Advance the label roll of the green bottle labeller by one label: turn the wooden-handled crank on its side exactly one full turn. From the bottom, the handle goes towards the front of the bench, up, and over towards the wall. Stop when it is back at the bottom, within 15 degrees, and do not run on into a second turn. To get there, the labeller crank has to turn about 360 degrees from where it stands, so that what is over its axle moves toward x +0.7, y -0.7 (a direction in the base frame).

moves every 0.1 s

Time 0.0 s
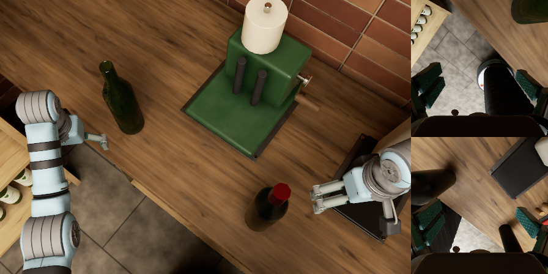C568 R573673287500600500599500513120e589593234 L424705324500600500599500513120e432666268

R500500500500500500492
R500496495502499501500
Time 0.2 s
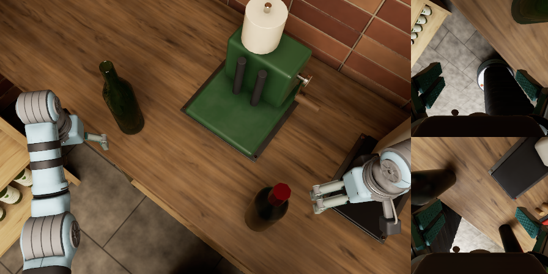C568 R573673287500600500599500513117e589593234 L424705324500600500599500513120e432666268

R501489488504498502485
R502482479506495501500
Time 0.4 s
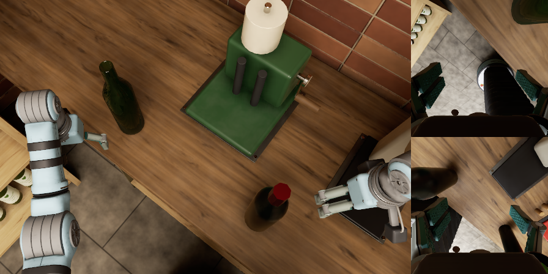C568 R573670284499600504599501516105e593594229 L424705324500600500599500513120e432666268

R503476471508493499493
R503472468510493497500
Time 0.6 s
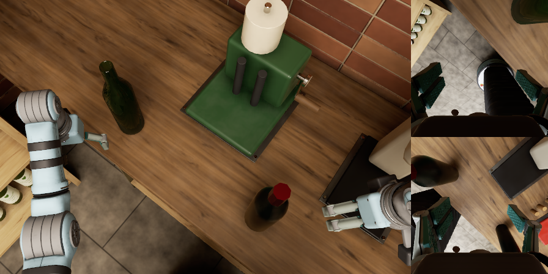C568 R574664277499599513598498521098e599598219 L424705324500600500599500513120e432666268

R503472468510493496492
R504474471510493495500
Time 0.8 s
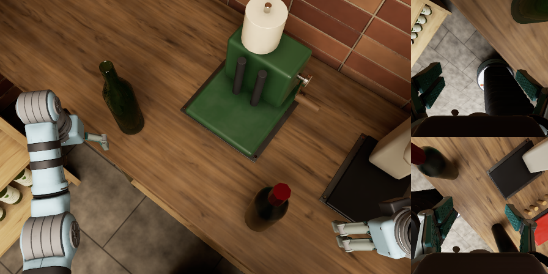C568 R574659272501598520597494525091e605603209 L424705324500600500599500513120e432666268

R505476474511493495500
R504477477513493496500
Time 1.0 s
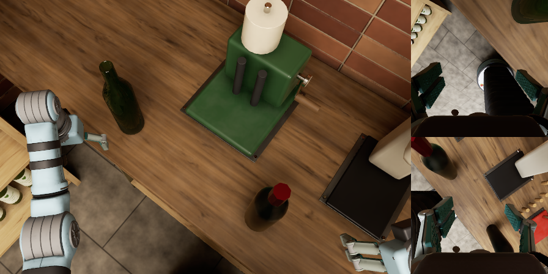C568 R575652265503594533594486530090e608610201 L424705324500600500599500513120e432666268

R502478479514493497500
R500478483515491499500
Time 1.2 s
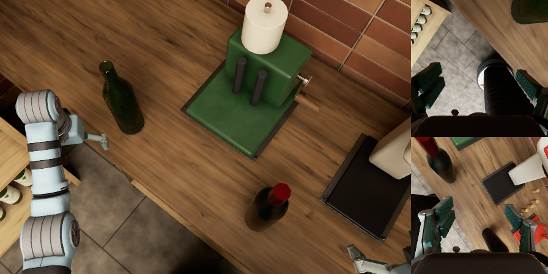C568 R575648261503591542593482532090e611618196 L424705324500600500599500513120e432666268

R497478488516488500500
R494478495518485499500
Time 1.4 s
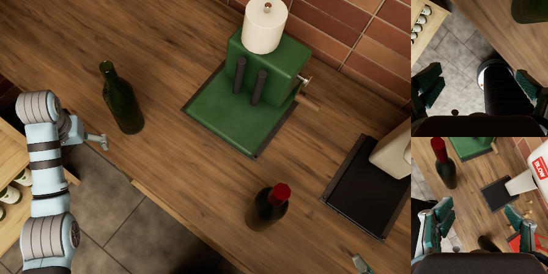C568 R575643258499584554590477538090e615626195 L424705324500600500599500513120e432666268

R492478502519483498500
R490478510518482498500
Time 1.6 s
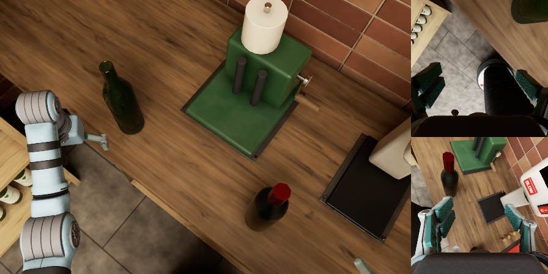C568 R572636259490572568582467547090e617634200 L424705324500600500599500513120e432666268

R489479515516482497500
R489482519514485495500e501514556
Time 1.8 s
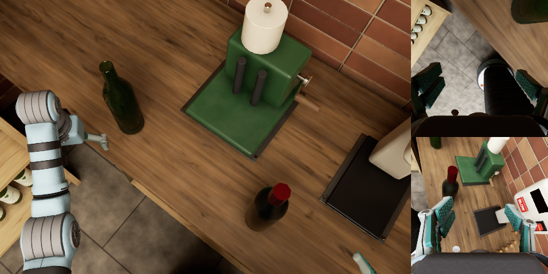C568 R570632262482565574575460553090e619639211 L424705324500600500599500513120e432666268

R489485520512488495500e499506533
R488487523511489495500
